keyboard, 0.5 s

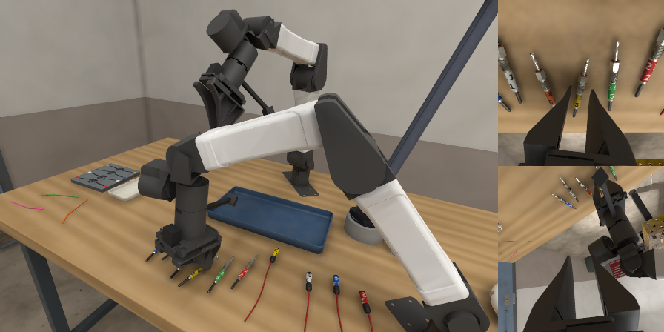R -60 165 570, -43 76 -48, 63 -13 -76, 28. L -74 406 422, -7 99 -10, 76 -1 -65, 26. Camera 426, 2 40 92, 100 -5 0

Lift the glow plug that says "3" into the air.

L> a1 f7 x4
